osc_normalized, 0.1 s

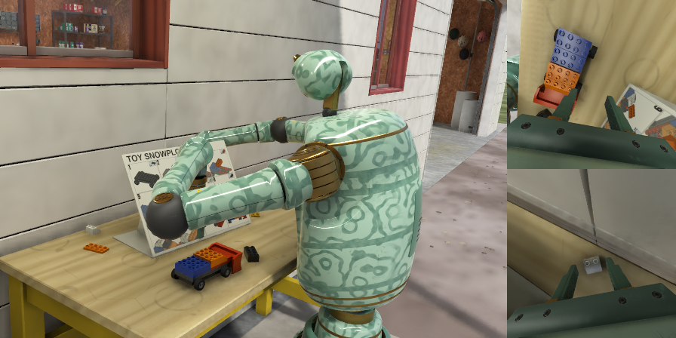R 681 -322 41, 31 14 -94, 41 -91 0, 51. L 430 139 105, 1 0 -100, 99 -16 1, 52. Base. Camera -70 1230 590, 29 -92 -25, -95 -31 8

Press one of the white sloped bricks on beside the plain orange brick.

[0.001, 0.003, -0.037, 0.001, -0.006, 0.008, 0.07, 0.000, 0.000, 0.000, 0.000, 0.000, 0.000, 0.06, 0.000, 0.000, 0.000]
